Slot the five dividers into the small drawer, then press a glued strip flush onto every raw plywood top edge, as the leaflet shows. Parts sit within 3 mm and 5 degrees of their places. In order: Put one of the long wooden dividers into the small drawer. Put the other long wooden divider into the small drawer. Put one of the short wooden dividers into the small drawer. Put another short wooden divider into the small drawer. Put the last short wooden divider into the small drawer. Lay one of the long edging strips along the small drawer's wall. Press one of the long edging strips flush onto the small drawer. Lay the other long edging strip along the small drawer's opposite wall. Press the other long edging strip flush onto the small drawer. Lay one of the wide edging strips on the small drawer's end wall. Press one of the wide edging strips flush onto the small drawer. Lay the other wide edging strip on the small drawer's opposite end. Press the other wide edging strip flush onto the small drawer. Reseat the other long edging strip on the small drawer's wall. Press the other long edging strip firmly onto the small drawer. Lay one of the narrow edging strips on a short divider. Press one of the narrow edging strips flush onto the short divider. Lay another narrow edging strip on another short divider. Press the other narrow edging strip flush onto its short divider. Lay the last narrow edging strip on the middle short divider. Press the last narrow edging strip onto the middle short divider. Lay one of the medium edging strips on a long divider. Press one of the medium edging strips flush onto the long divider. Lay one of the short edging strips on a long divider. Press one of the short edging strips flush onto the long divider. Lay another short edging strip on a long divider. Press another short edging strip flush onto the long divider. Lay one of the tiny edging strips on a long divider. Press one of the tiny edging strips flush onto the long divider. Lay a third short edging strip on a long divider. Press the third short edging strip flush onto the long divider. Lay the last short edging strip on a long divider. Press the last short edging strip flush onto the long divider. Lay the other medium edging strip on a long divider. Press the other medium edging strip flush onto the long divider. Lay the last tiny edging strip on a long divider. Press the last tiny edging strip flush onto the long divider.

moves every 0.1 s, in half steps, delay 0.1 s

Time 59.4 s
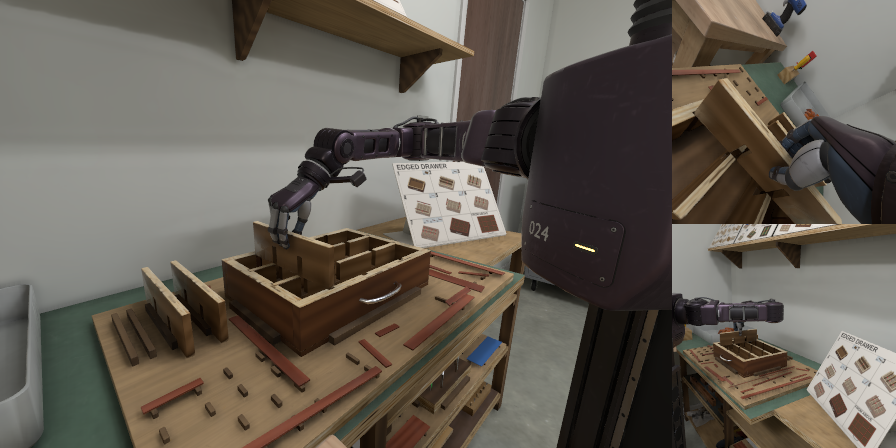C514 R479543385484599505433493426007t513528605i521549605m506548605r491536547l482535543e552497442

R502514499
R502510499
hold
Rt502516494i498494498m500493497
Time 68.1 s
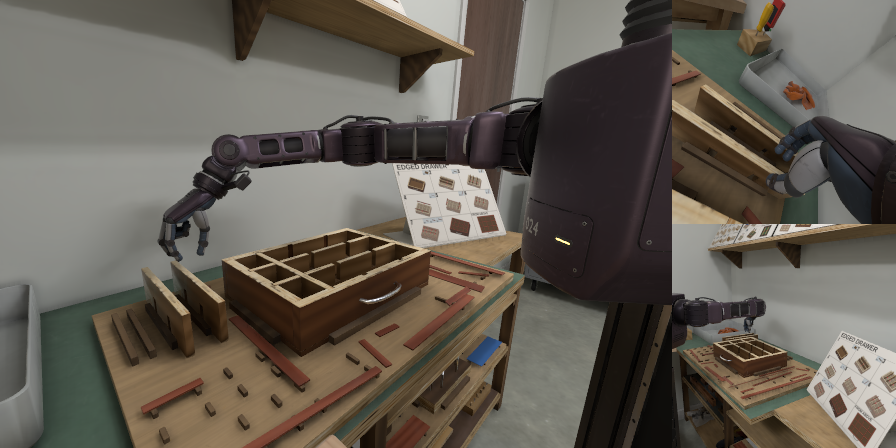C514 R431549384500600500421500439025t513520605i520558606m505558606r491534555l482533550e514499415

R482512420501486502500e465506444
R489506447500492500500
R496504473500496500500
R499500488
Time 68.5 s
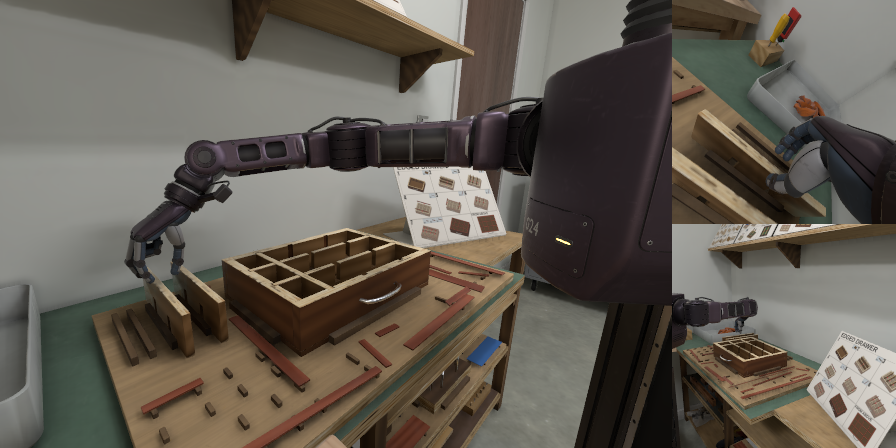C514 R428551370500600500427500432025t513520605i520558606m505558606r491534555l482533550e507500404

hold
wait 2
R503518500
R503536500
R501544502
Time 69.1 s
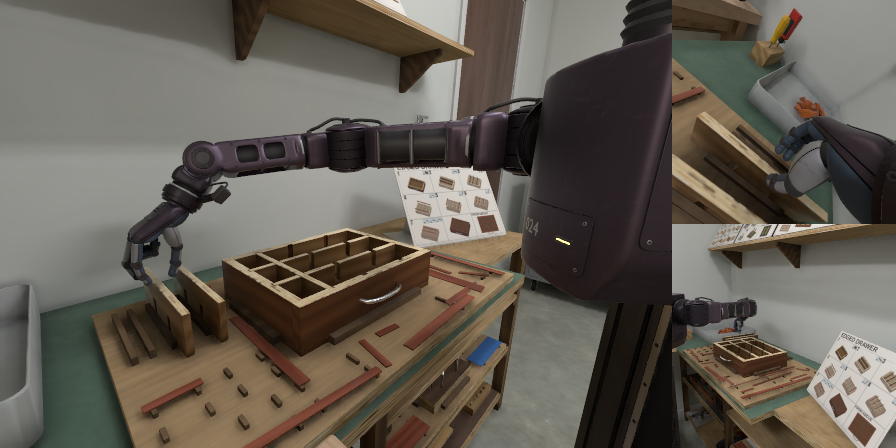C514 R427553369500600500427500432025t513520605i520558606m505558606r491534555l482533550e507501403

R502536499
R502522499
hold
hold
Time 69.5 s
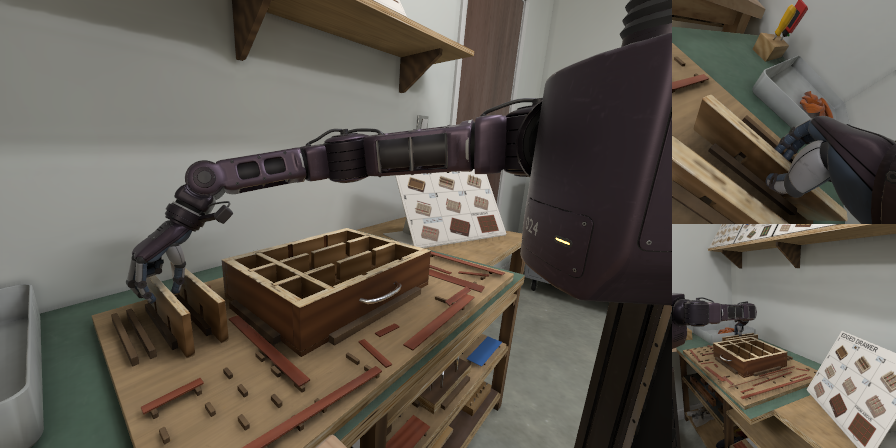C514 R427560370500600500427500432025t513520605i520558606m505558606r491534555l482533550e507506403

R502498496t500506500i500494500m500494500
hold
Rt500506500i500493500m500494500
Rt500505500i499493500m500494500
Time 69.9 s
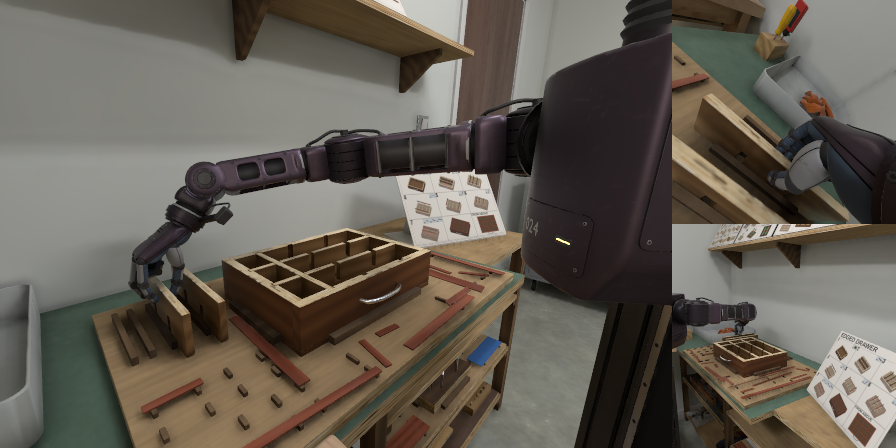C514 R427560370500600500427500432016t513525605i520553606m505553606r491534555l482533550e507506402

Rt500505500i500493500m500494500
Rt500505500i500493500m500494500
Rt500504499i500497499m500498499
Rt501511496i498495497m500497497r500500499l500500499
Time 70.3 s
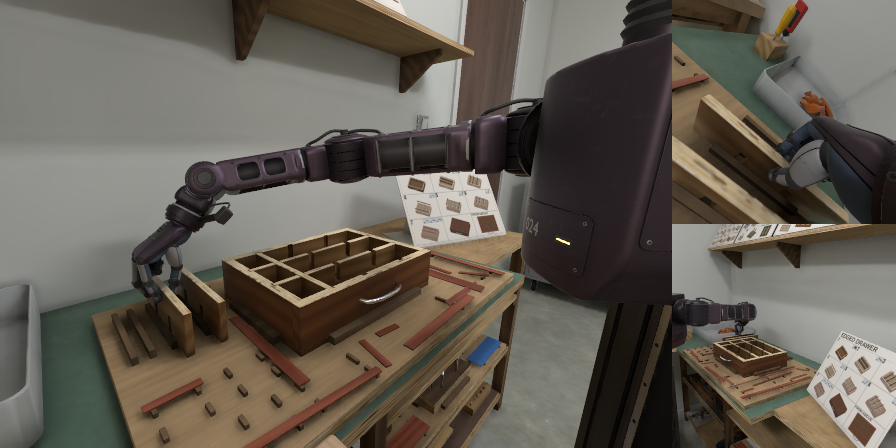C514 R427560370500600500427500432009t513527606i521548607m505548607r491534555l482533550e507506402

Rt502517493i498493496m500495496r500500497l501500498
Rt502517493i498492496m500493496
R502496499t501515495i498491497l501500498
R502484499r500500498l501500498
